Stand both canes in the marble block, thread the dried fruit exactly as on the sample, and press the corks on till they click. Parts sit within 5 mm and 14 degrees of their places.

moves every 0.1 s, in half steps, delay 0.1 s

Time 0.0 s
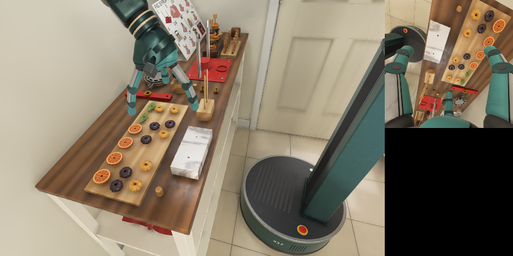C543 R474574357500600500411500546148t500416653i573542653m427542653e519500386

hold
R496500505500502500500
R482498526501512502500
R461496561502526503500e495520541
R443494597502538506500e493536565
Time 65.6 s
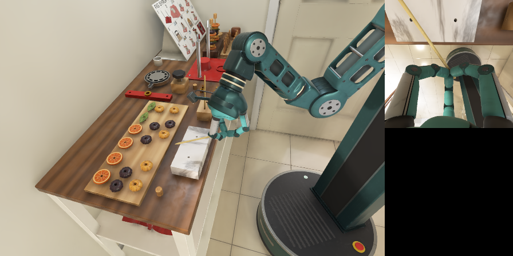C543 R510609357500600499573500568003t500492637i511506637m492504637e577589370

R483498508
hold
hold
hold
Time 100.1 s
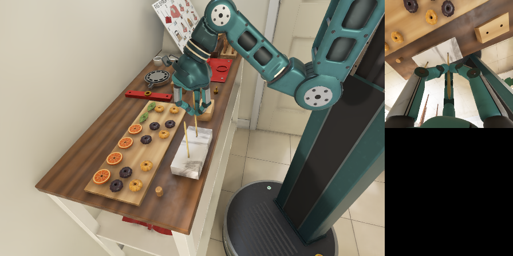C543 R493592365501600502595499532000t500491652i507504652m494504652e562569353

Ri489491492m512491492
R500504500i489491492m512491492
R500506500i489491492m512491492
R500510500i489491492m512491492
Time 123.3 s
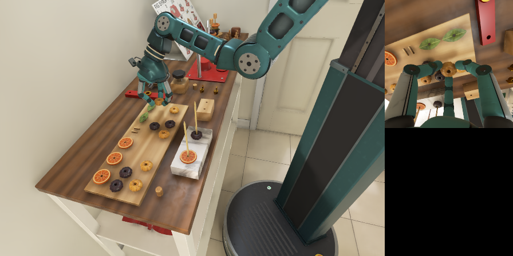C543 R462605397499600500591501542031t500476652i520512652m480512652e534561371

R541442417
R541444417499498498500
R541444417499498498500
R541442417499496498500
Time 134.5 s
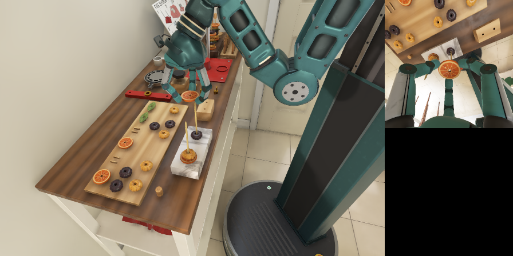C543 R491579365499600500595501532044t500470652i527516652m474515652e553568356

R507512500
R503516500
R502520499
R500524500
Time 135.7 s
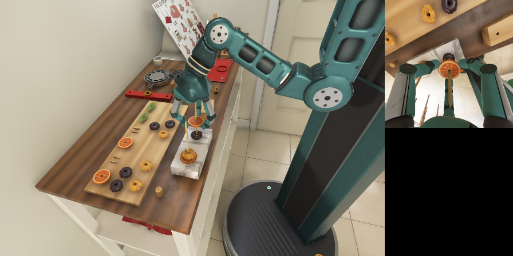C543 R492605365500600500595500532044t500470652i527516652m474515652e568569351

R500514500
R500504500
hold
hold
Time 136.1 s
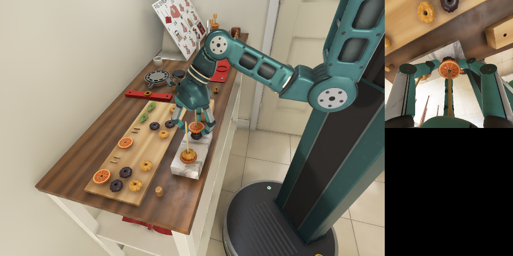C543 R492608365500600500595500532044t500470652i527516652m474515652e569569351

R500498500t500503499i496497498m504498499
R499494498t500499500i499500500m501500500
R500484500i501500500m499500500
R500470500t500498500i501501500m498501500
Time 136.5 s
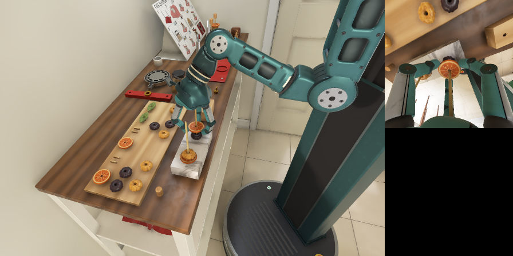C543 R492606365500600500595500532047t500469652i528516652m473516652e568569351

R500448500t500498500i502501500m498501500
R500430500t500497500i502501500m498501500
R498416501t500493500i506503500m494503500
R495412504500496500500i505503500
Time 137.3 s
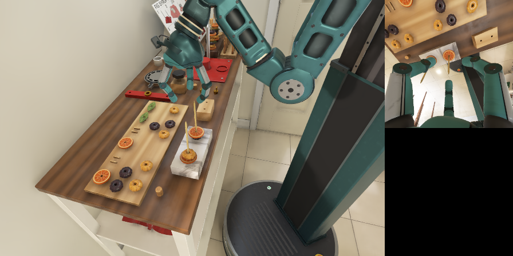C543 R485580372500600500591500542062t500461652i534520652m466520652e546567360

R444542549500478500500
R455568541498480501500
R464584532501482502500
R469588525501486502500
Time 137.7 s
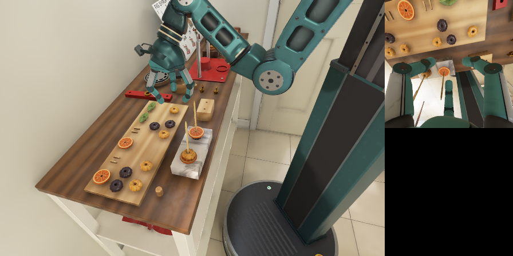C543 R475592381500600500583500556062t500461652i534520652m466520652e542565364

R474584522501488502500
R479572518501490502500
R485552514501494502500
R492532509
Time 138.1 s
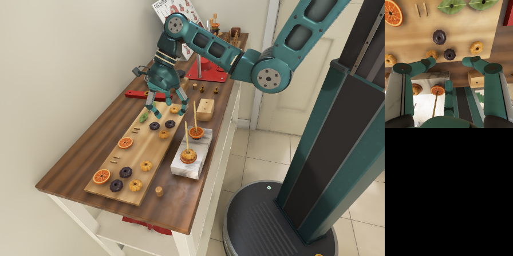C543 R470608385500600500579500561062t500461652i534520652m466520652e541564365

R496516505500498500500
R498506501
hold
hold
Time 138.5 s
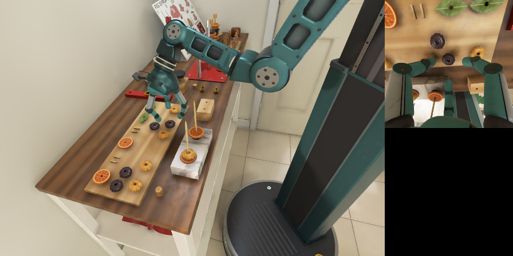C543 R470610386500600500578500562062t500461652i534520652m466520652e540564366

hold
R499512498t500504500i496498500m504498500
R497524500
R497534500t500504500i496498500
R497536500t500504500i496498500m504498500
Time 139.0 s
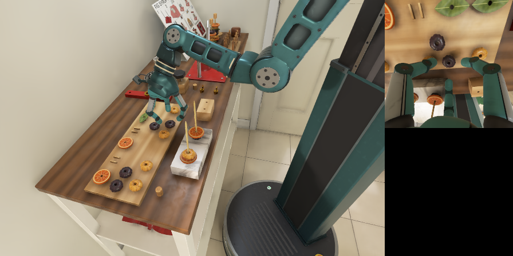C543 R469614386500600500578500562055t500465652i531518652m469518652e540564366

R500534500t500504500i496498500m504498500
R500528500t500504500i496498500
R500518500t500504500i496498500m504498500
R500510500t500504500i496498500m504498500
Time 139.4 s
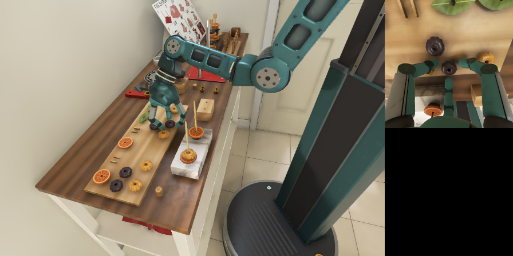C543 R469621386500600500578500562045t500469652i527516652m473516652e541564365

Rt500504500i496498500
R500502500t500504500i496498500m504498500
Rt500504500i496498500m504498500
R500498500t500504500i496498500
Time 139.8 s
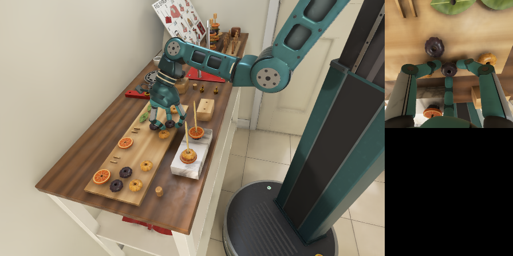C543 R469621386500600500578500562036t500474652i523513652m477513652e541564365

R500486500t500504500i496498500m504498500
R500470500t500500501i499499500m501499500
R500448497501502502500t500503499i495497498m505497498
R504430492500504500500t500506497i491495496m508495496
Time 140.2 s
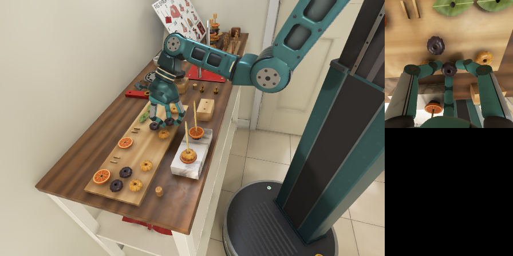C543 R469615386500600500579500562033t500475653i521512653m478512653e541564365

R509418478500506500500
R514414465500508500500t500507497i491495496m509495496
R522420449499508498500m508495497
R526428438499506498500
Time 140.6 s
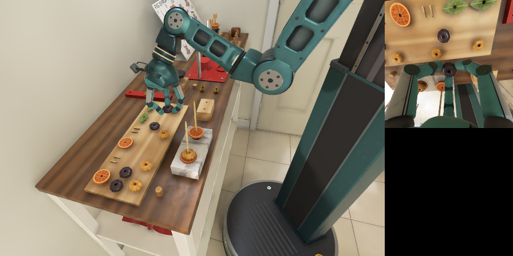C543 R472597379499600500582500557030t500477652i520512652m480512652e542565363

R529434431500506500500
R529436431500508500500
R526442438499508498500
R522452449499506498500
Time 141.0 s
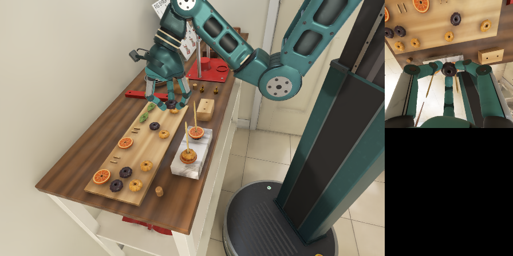C543 R478583364499600501585500553030t500477652i520512652m480512652e543566359

R514466465499504498500
R507478480
R503490490
R504496495
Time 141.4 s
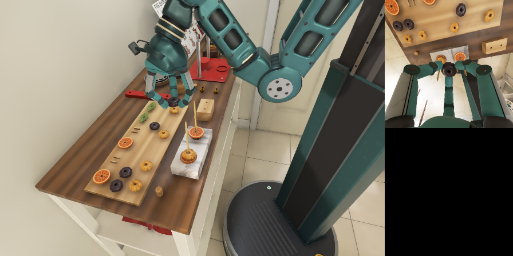C543 R480578359500600500586500551030t500477652i520512652m480512652e542566357

R500498497
hold
R500500500
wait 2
R506500491500502500500
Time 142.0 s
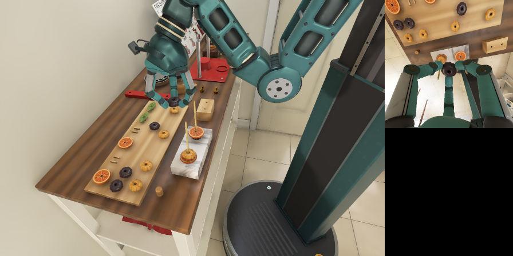C543 R480578358500600500586500552030t500477652i520512652m480512652e541566357

R513500478
R521500464
R527498455
R525500456
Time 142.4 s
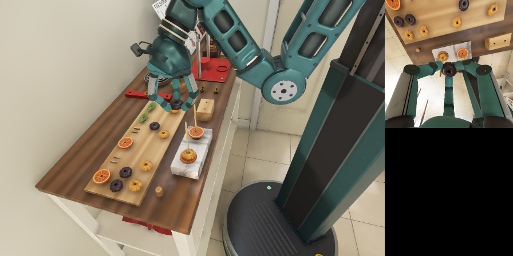C543 R483578353500600500586500551030t500477652i520512652m480512652e545567354

R521502464
R514506475
R508508487
R504512495
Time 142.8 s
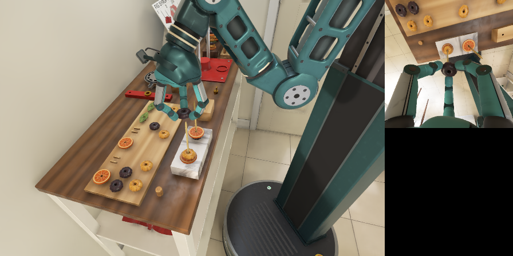C543 R487578346500600500586500551030t500477652i520512652m480512652e549568352

R502516499
R502520499
R500524500
R500534500
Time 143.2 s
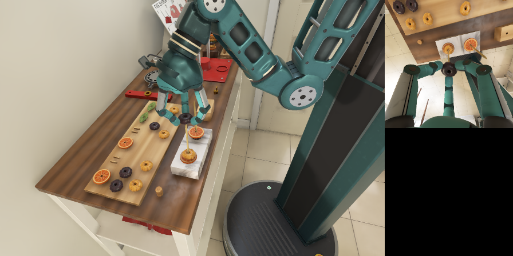C543 R487582345500600500586500551030t500477652i520512652m480512652e552568352

R497546500
R497560500
R497572500
R497574500
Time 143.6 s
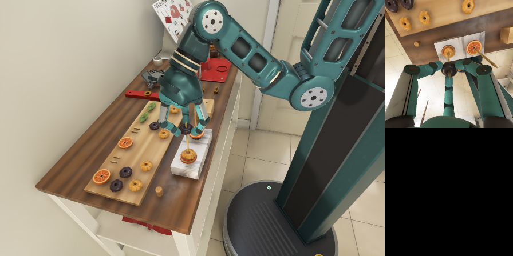C543 R487593345500600500586500551030t500477652i520512652m480512652e560569352

R497566500
R497550500
R498534501
R500516500
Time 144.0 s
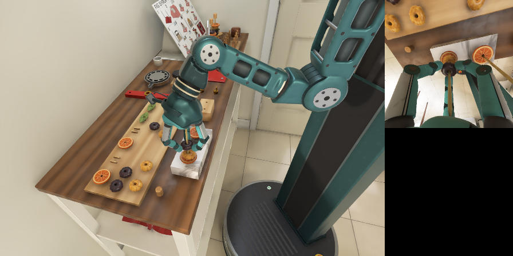C543 R486606345500600500586500551030t500477652i520512652m480512652e564569352

R500504500
hold
R500500500i492494497m507494497
Rt500505499i494496498m505496498
Rt500502499i498499499m502499499
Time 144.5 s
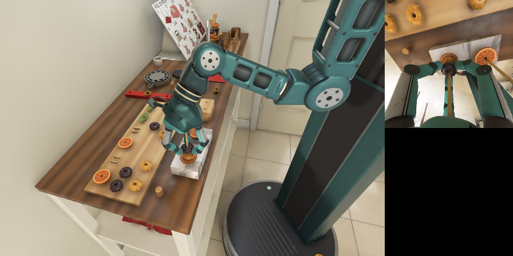C543 R486608345500600500586500551030t500477652i520512652m480512652e564569352

R500496500t500499500i501500500m499500500
R500482500t500499500i501501500m499501500
R500466500t500498500i502501500m499501500
R497442500t500497500i502501500m498501500
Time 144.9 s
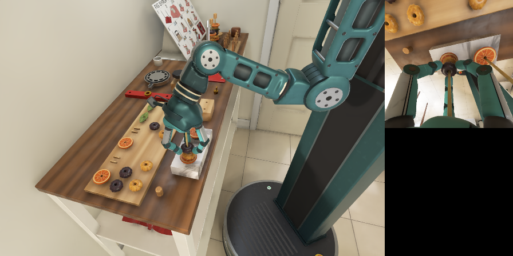C543 R486605345500600500586500551034t500475652i522513652m478513652e563569352

R497422500t500494500i505503500m495503500
R500410500t500489500i510506500m490506500
R500410503t500488500i511506500m489506500
R491428514
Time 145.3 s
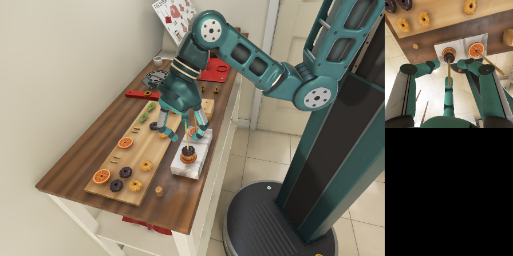C543 R486588345499600500586501551049t500467652i528516653m472516652e554568352

R479452528
R466486545
R459520555
R457552557
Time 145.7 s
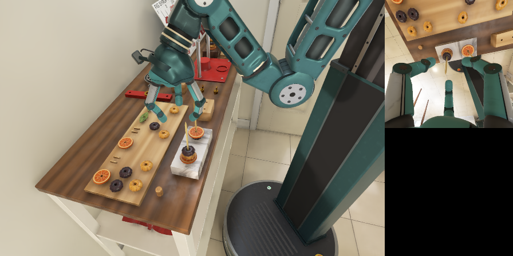C543 R481581353500600500586500551062t500460652i534520653m466520652e545567355

R459570553
R461580551
R461584551
R464578549
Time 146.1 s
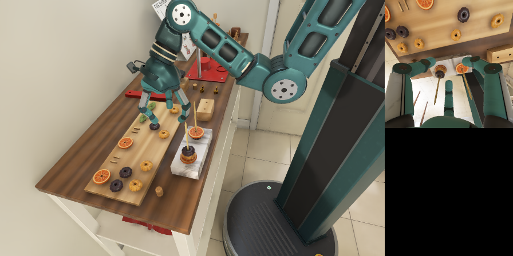C543 R472596365501600500586500551063t500460652i534520653m466520652e544566358

R468568544
R475550531
R486532518
R494516509
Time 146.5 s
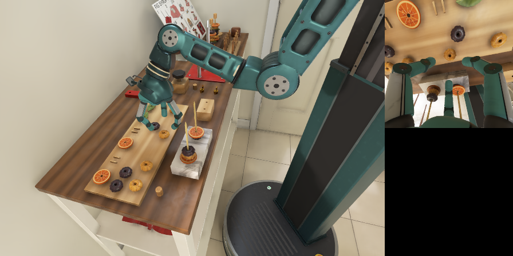C543 R466609373500600500586500551063t500460652i534520653m466520652e542565360

R498504504
hold
R500500500
hold
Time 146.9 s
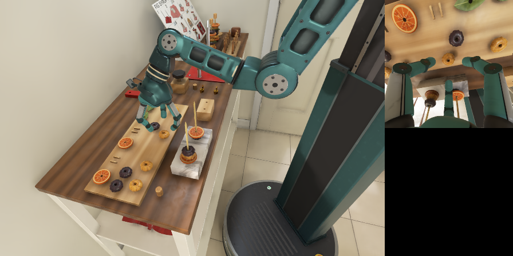C543 R466610374500600500586500551063t500460652i534520653m466520652e542565361

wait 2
R499512498t500504500i496497500m504498500
R497524500
R496532501t500504500i496497500m504498500
R496536501t500504500i496497500m504498500
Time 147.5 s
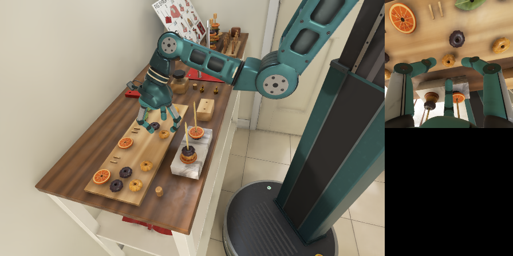C543 R465613374500600500586500551056t500464652i531518653m469518652e542565360

R497534500t500504500i496497500m504498500
R500528500t500504500i496497500m504498500
R502520499t500504500i496497500m504498500
R500512500t500504500i496497500m504498500
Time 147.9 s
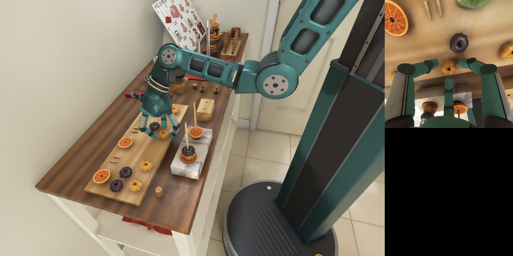C543 R465620374500600500586500551046t500468652i526515652m473516652e542566360

Rt500504500i496497500m504498500
Rt500504500i496497500m504498500
Rt500504500i496497500m504498500
R500498500t500504500i496497500m504498500
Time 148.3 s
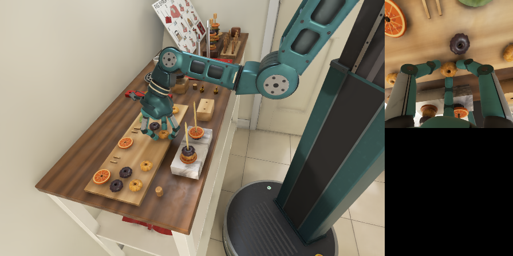C543 R465621374500600500586500551036t500473652i522513653m477513652e542566360

R502486499t500504500i495497500m504498500
R502468499t500501500i497498499m502499499
R506446498500502500500t500504498i493496496m507496497
R512428496500506500500t500506497i491495495m509495496
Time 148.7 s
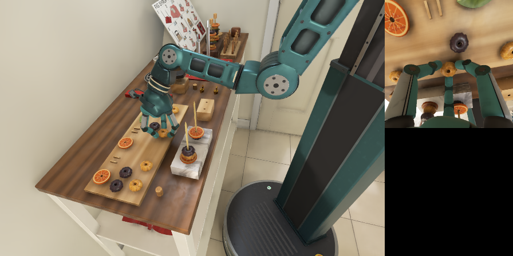C543 R465616374500600500586500551033t500475653i520512653m478513653e542566360

R522416493500510500500
R532410489500514500500i493496497
R536406488499516498500m507496497
R534406489499516498500
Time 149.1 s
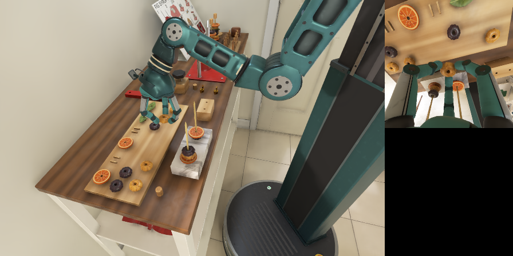C543 R470598372499600500590501543030t500476652i519511652m479512652e544566359

R530416490499514498500
R527428493500514497500
R518450494502510499500
R512470496500506500500
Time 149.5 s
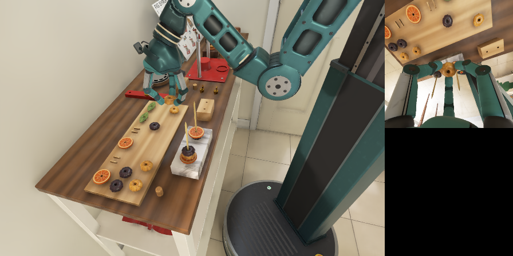C543 R477581370499600500594501533030t500476652i519511652m479512652e542566360

R506484498
R502492499
R500496500
hold
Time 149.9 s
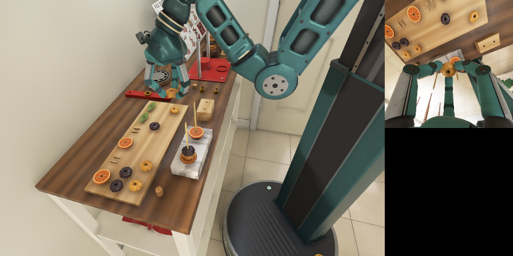C543 R478578369499600500595501532030t500476652i519511652m479512652e541565360

hold
hold
hold
R510500497
R525500494
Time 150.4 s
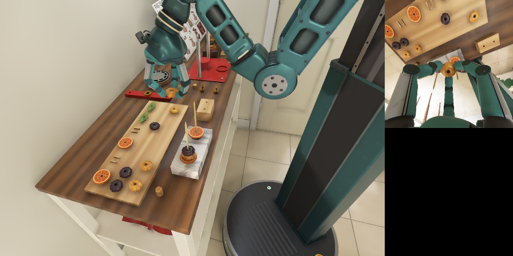C543 R479578369499600500595501532030t500476652i519511652m479512652e541565360

R540500490
R549500489
R549500489
R541502492
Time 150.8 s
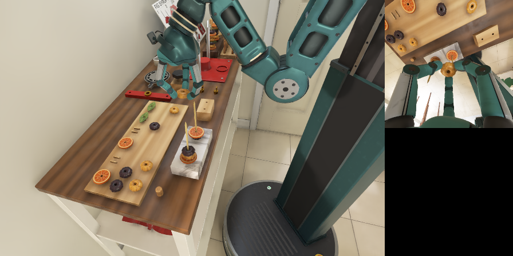C543 R488577367499600500595501532030t500476652i519511652m479512652e549567357

R526506495
R515510496
R506512498
R503516500
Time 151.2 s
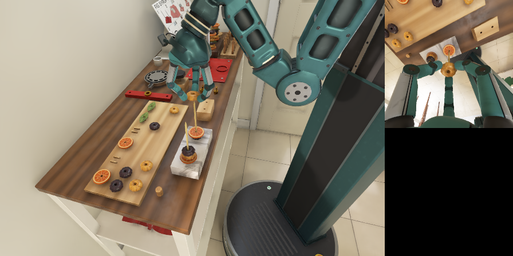C543 R492579366499600500595501532030t500476652i519511652m479512652e554568356

R500520500
R500526500
R500534500
R500544500
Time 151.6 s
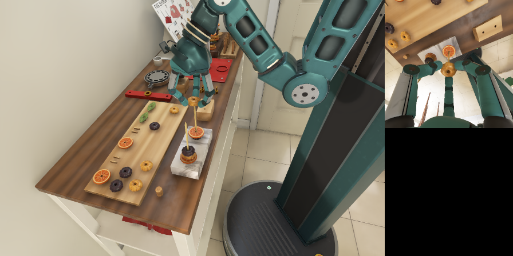C543 R492585366499600500595501532030t500476652i519511652m479512652e558569355

R502560499m507495497
R500572500
R500574500
R500566500
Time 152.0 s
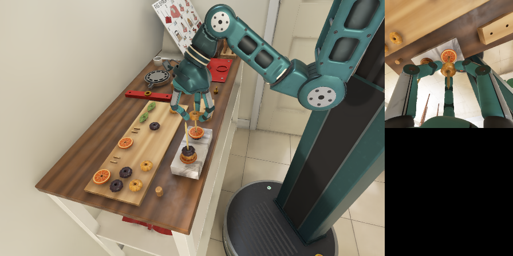C543 R492599366500600500595500532030t500476652i519511652m479512652e566569352

R502550499
R500534500
R500518500
hold
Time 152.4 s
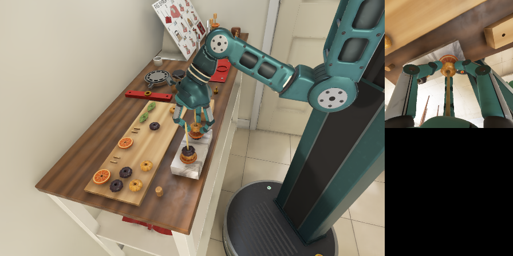C543 R492608366500600500595500532030t500476652i519511652m479512652e569569351

hold
hold
Rm507495496
Rt500504499i495497498m505496498
R500498500t500501499i498499499m502499499
